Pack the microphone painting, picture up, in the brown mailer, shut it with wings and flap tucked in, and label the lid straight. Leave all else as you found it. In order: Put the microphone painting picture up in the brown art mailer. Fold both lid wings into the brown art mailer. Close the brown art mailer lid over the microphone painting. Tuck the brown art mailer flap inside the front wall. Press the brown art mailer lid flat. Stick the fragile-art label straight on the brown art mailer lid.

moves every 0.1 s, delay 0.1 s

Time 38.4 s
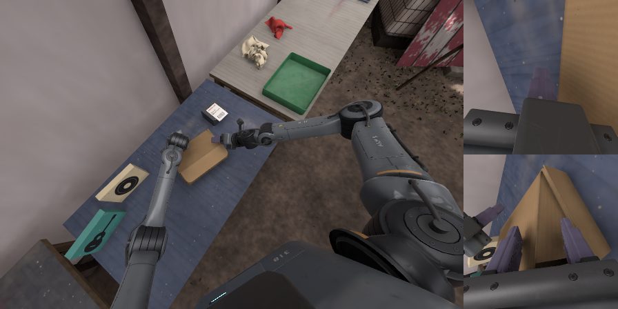C570 R481683338429564528570568521055e595598313 L434692344477585547537553423000e438632229

R505487497499505505500 L504514500
R511474495498510510497 L502505499
R514468495498512512497
R513468494498512513500
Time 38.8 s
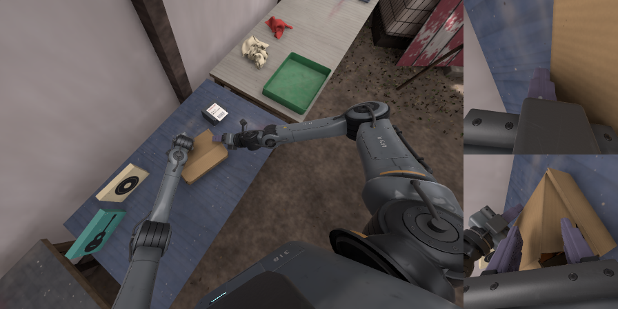C570 R484678337426559533566574515055e601597311 L436698345476585547537553424000e440631231

R508473489497512513500
R503481483497512513500e508508491
R495490474498512514500e496519492
R488499466498511514500
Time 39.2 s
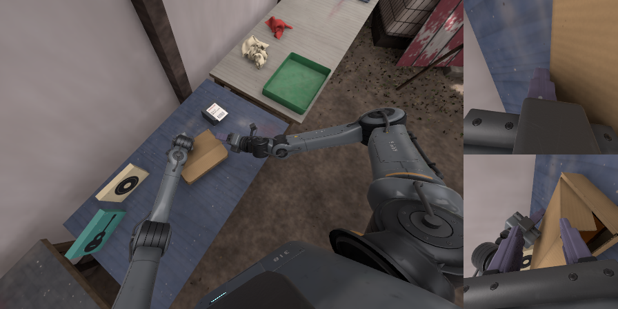C570 R487666333423547544552585500052e609598307 L436699345477585547537553423000e440631231

R484504462497511514500
R484505461497511514500 L500501499
R484505461497511514500
R485506463497511513500 L500501499501500500500
